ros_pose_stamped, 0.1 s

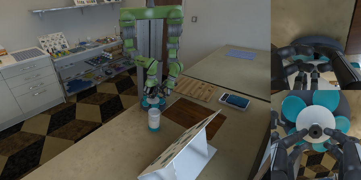R 498 -23 81, 0 0 -100, 52 -85 0, 32, tips 18 -24 147, 18 24 147, -18 25 147, -18 -25 147. L 471 66 39, 22 -40 -89, 88 48 0, 0, tips 0 0 147, 18 -11 108, -18 -11 108, -18 11 108. Base. Camera 1484 -105 759, -84 -3 -54, -1 100 -5
right_pose: {position: {x: 0.4984, y: -0.0234, z: 0.0809}, orientation: {x: -0.962, y: -0.271, z: 0.000, w: 0.002}}
right_gripper: {position: 0.0321}
right_thumb: {thumb_x: 0.0181, thumb_y: -0.0237, thumb_z: 0.1469}
right_index: {index_x: 0.0184, index_y: 0.0245, index_z: 0.1469}
right_middle: {middle_x: -0.0184, middle_y: 0.0251, middle_z: 0.1472}
right_ring: {ring_x: -0.0184, ring_y: -0.0253, ring_z: 0.1467}
left_pose: {position: {x: 0.4705, y: 0.0662, z: 0.0388}, orientation: {x: 0.497, y: 0.835, z: -0.118, w: 0.203}}
left_gripper: {position: 0.0000}
left_thumb: {thumb_x: -0.0001, thumb_y: -0.0002, thumb_z: 0.1470}
left_index: {index_x: 0.0184, index_y: -0.0114, index_z: 0.1079}
left_middle: {middle_x: -0.0184, middle_y: -0.0115, middle_z: 0.1080}
left_ring: {ring_x: -0.0184, ring_y: 0.0112, ring_z: 0.1081}
base: {forward: 0.0000, left: 0.0000, turn_left: 0.000}

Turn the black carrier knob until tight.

right_pose: {position: {x: 0.4990, y: -0.0233, z: 0.0808}, orientation: {x: -0.962, y: -0.274, z: 0.001, w: 0.002}}
right_gripper: {position: 0.0141}
right_thumb: {thumb_x: 0.0181, thumb_y: -0.0175, thumb_z: 0.1453}
right_index: {index_x: 0.0184, index_y: 0.0154, index_z: 0.1439}
right_middle: {middle_x: -0.0184, middle_y: 0.0157, middle_z: 0.1443}
right_ring: {ring_x: -0.0184, ring_y: -0.0167, ring_z: 0.1446}
left_pose: {position: {x: 0.4704, y: 0.0660, z: 0.0357}, orientation: {x: 0.497, y: 0.836, z: -0.118, w: 0.201}}
left_thumb: {thumb_x: 0.0017, thumb_y: 0.0051, thumb_z: 0.1494}
left_index: {index_x: 0.0184, index_y: -0.0121, index_z: 0.1086}
left_middle: {middle_x: -0.0184, middle_y: -0.0116, middle_z: 0.1080}
left_ring: {ring_x: -0.0184, ring_y: 0.0116, ring_z: 0.1080}
